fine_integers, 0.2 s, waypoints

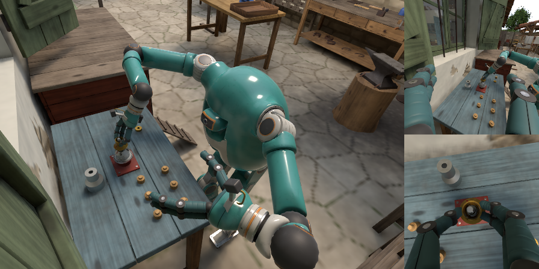R 505 -138 143, 50 -3 -87, -8 -100 -2, 28, tips 0 -24 145, 12 22 146, -12 22 146. L 471 359 452, 35 -93 -7, -93 -36 2, 126, tips 0 75 145, 12 -74 147, -12 -74 147. Base. Camera 612 625 852, -41 -61 -68, -86 51 6
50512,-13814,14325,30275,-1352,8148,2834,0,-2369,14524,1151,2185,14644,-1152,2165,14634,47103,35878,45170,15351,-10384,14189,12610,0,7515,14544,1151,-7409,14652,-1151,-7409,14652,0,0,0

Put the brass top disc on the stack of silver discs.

50533,-13797,12733,30282,-1354,8187,1368,0,-1689,14329,1152,1490,14448,-1152,1567,14484,47109,35895,45202,15346,-10387,14192,12610,0,7516,14543,1151,-7410,14652,-1152,-7410,14652,0,-2,0
